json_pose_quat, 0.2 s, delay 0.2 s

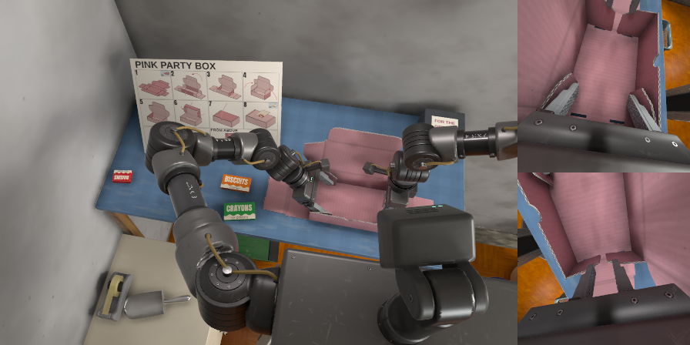R 450 -76 68, 1 1 -100, 100 -5 1, 31. L 457 91 28, -3 -65 -76, -100 5 0, 87. Base. Camera -80 164 1194, 45 10 -89, 16 -99 -3
{"right": {"position": [0.450, -0.076, 0.068], "rotation": [0.003, -0.724, -0.690, -0.007], "gripper": 0.031}, "left": {"position": [0.457, 0.091, 0.028], "rotation": [0.249, 0.647, -0.680, 0.238], "gripper": 0.087}, "base": [0.000, 0.000, 0.000]}

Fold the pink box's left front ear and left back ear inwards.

{"right": {"position": [0.451, -0.080, 0.055], "rotation": [0.002, -0.725, -0.689, 0.000], "gripper": 0.036}, "left": {"position": [0.460, 0.104, 0.028], "rotation": [0.241, 0.650, -0.682, 0.233], "gripper": 0.077}}
